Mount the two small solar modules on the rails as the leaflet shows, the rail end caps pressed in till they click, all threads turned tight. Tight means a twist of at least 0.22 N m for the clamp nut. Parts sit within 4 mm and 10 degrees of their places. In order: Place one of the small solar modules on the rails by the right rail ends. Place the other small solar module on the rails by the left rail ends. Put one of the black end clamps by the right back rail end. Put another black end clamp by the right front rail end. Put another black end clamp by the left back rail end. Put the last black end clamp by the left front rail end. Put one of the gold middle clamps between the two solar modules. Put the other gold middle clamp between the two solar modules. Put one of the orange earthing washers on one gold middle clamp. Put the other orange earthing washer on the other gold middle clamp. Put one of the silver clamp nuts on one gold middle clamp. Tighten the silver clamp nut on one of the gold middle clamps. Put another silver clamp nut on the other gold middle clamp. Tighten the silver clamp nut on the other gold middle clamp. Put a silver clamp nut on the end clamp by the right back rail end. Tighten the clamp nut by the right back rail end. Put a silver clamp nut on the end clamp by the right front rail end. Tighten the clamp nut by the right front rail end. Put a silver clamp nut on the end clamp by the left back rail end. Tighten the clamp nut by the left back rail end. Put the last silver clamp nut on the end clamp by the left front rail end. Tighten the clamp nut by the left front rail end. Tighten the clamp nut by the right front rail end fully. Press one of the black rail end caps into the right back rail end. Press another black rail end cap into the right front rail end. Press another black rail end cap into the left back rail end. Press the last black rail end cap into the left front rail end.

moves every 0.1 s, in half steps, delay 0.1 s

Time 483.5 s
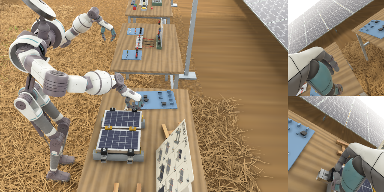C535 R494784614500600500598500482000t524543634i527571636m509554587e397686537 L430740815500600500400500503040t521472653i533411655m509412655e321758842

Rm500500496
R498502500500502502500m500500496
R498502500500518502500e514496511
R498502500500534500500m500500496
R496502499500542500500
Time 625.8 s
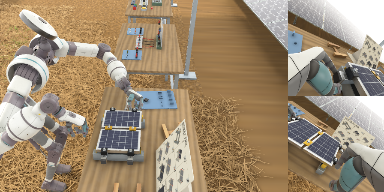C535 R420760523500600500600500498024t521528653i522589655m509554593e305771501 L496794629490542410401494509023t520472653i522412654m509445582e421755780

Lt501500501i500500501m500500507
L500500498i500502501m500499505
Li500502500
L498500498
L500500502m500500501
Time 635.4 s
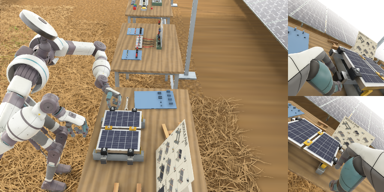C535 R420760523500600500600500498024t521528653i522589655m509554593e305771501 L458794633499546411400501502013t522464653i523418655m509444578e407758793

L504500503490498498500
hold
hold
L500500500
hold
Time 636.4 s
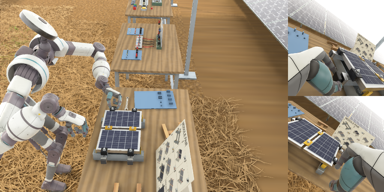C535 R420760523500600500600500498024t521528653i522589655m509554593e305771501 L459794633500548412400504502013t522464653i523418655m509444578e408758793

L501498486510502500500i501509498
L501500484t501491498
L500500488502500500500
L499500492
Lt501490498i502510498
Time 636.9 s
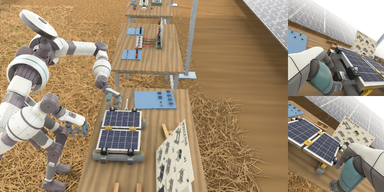C535 R420760523500600500600500498024t521528653i522589655m509554593e305771500 L459794630500552414400504503013t522464653i523418655m509444578e413755790

Lt500491498i501509498
hold
hold
L501500494t501489498i501510498m500500501
L500500488t501483496i502516496
L499502484t502478494i503521494
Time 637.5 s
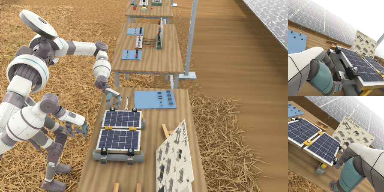C535 R420760523500600500600500498024t521528653i522589655m509554593e305771501 L459794629500552414400504503013t522464653i523418655m509444578e413755789

L500502480t503474491i504525492
L500502476t504470489i505528490
L499502473t504467488i506533487
L499502473t505463486i507536485
Lt506460484i507539483
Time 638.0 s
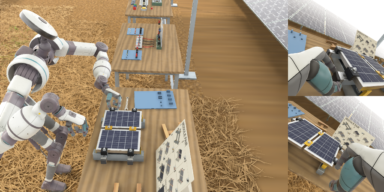C535 R420759524500600500600500498024t521528653i522589655m509554593e305771501 L459794628500552415400504502012t519464653i523420654m509444579e414756787

hold
hold
L501504484m500500499
L500504490
L501502496e500498502
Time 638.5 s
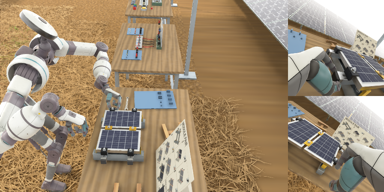C535 R420759524500600500600500498024t521528653i522589655m509554593e305771501 L459794628499552415400503503011t519463652i524420655m509444578e414756788

L500502500
L500502502
L501502504
hold
hold
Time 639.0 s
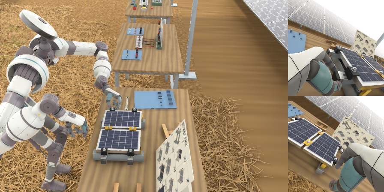C535 R420760523500600500600500498024t521528653i522589655m509554593e305771500 L459794629499552414400504503011t521462652i525419655m509444578e414755789

hold
L500500498
L501500494
L501500484
L500502476
L500502467
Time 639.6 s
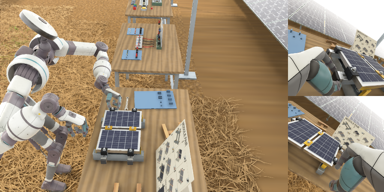C535 R420759524500600500600500498024t521528653i522589655m509554593e305771501 L459794628499552415400504503011t520463652i524419655m509444578e414755788

L501502462
L501504462
L500504465e516508477
hold
hold
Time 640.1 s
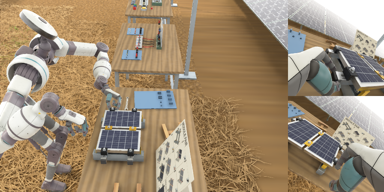C535 R420759524500600500600500498024t521528653i522589655m509554593e305771501 L459794626500552415400503502011t518463652i524420654m509444578e416756785

hold
hold
L501502486
L499502494
L499502496
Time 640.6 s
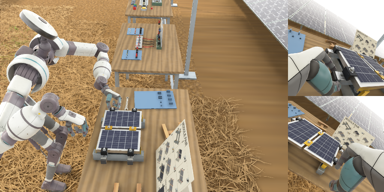C535 R420759523500600500600500498024t521528653i522589655m509554593e305771501 L459794626500552415400504502011t519464653i524420654m509444578e416756786

L499502494
hold
hold
Lt506466487i505534486
Lt502485496i501515496
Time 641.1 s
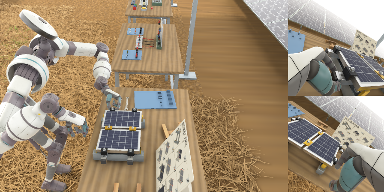C535 R420760523500600500600500498024t521528653i522589655m509554593e305771501 L459794626500552414400504502011t519464653i524420654m509444578e415756786

Lt501500500i501500500
Lt501500500i502499500
Lt501500500i501499500
Lt500500499
Lt500502500i499499500
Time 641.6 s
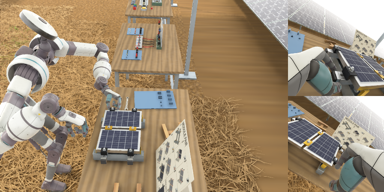C535 R420760523500600500600500498024t521528653i522589655m509554593e305771501 L459794625500552414400504503015t519466653i525418655m509444578e416756786

Lt501506500i499495500m500501503
Lt502506501i498494500m500502508
Lt502503500m500502509
L500500502i499499500m500501509
L501500518t501499500i500501500m500500506
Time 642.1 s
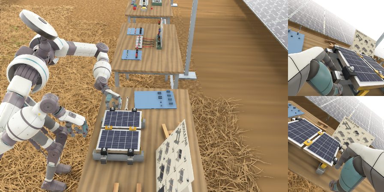C535 R420760523500600500600500498024t521528653i522589655m509554593e305771501 L459794625500552414400504503022t521471653i522412655m509446588e416756786

L501500541m500499504
L501500551i500501500e470480541
L502500545m500500502
L503500527
hold
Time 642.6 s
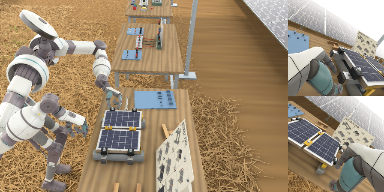C535 R420760523500600500600500498024t521528653i522589655m509554593e305771501 L459794635500552414400504503021t521471653i523413655m509446592e410753793

hold
hold
Lt500496500i500504500
Lt500493500i501507500
Lt500490500i501510500
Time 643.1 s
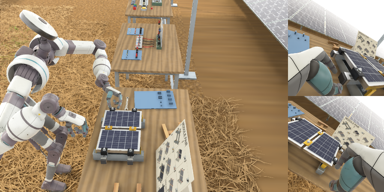C535 R420760523500600500600500498024t521528653i522589655m509554593e305771500 L459794636500552414400504503016t521467653i523416655m509446593e409753794

Lt500490500i501511500
Lt501495499i501506499m500500499
Lt500502500i500501500m499500500
Lt500500501i500501500
Lt499498501i500502501
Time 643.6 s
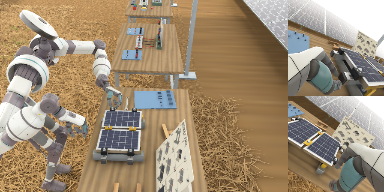C535 R420760523500600500600500498024t521528653i522589655m509554593e305771500 L459794635500552414400504503005t522461653i524425655m508446593e409753794

Lt500496500
Lt501486496i502513496m500500498
Lt500498500i500501500m500499500
Li500499501
L496500501t500501502i500499502
